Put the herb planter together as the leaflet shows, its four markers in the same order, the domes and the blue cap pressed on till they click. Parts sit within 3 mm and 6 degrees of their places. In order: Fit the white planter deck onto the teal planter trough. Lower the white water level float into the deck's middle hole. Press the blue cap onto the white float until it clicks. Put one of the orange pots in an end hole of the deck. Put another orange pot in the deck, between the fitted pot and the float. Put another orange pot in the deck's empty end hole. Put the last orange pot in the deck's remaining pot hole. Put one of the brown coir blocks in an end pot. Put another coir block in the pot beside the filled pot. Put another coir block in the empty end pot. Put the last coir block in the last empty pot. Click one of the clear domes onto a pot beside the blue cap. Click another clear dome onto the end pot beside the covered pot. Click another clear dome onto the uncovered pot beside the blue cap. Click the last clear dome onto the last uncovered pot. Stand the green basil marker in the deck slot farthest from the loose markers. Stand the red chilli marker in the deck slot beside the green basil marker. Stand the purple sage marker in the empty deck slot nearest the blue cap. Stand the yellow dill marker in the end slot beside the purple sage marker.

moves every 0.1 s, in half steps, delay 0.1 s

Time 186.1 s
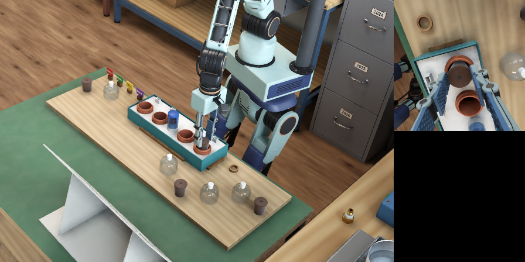C539 R532778581501600499430500429038e549650646

R502512499
hold
R500500500
hold
hold
R500500500500500500510
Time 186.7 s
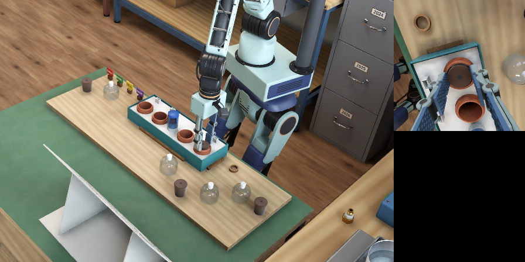C539 R532780581501600499430500429038e549650645

R500500500500500500504
R500500500500500500510
hold
hold
hold
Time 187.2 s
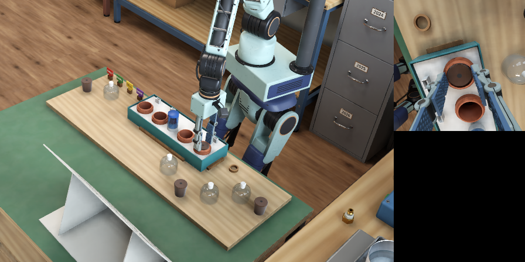C539 R532780581501600499430500429042e549650645

hold
hold
hold
hold
R503486497
R509472490
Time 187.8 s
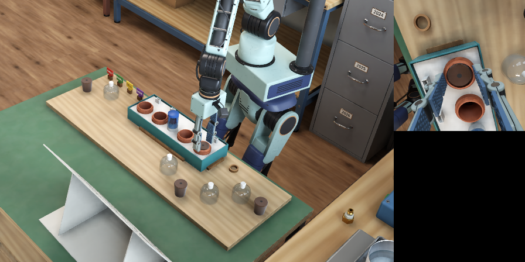C539 R532779581501600499430500429048e549650645

R526470468
R543478446500500500507
R557484427
R564490418501500502512
R567496415
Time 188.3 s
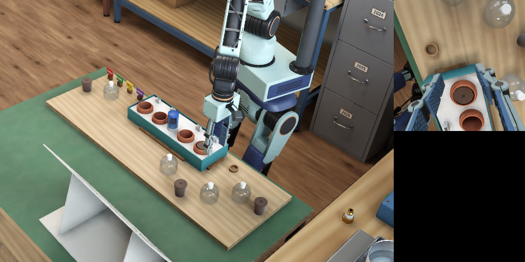C539 R544773566501600499430500428061e554652638

R569502414500500500503
R569504414
R568506417
R568508417
R566512417
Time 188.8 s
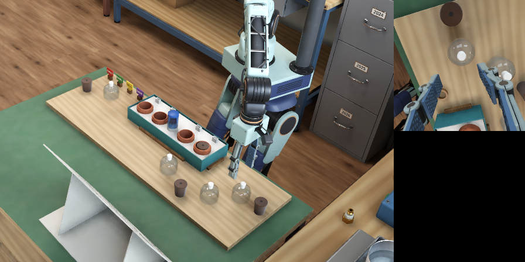C539 R563774543501600500430501428064e560664622

R560516424
R550520437
R535520458
R518520475
R506512489
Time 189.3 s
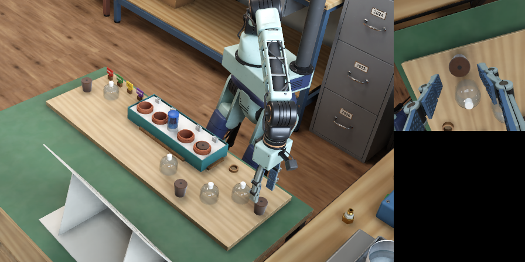C539 R575779529501600500430501428064e566677610

hold
hold
hold
R500514500500500500495
R500528500500500500489
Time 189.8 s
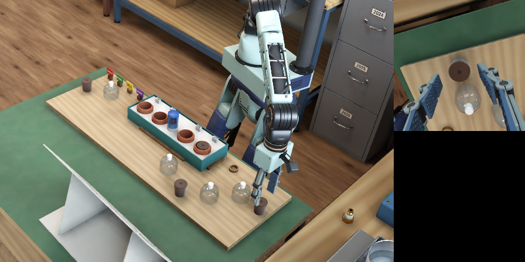C539 R575781528501600499430500429064e566678610

R500530500
R500520500
hold
hold
hold
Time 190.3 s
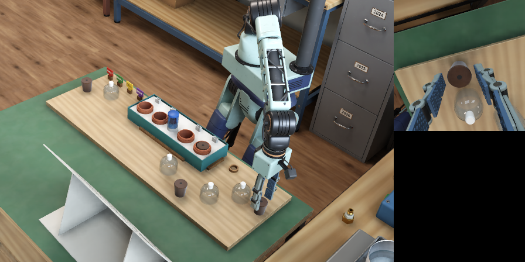C539 R575785528501600500430500429053e566680609

R500500500500500500472
hold
hold
hold
hold
hold
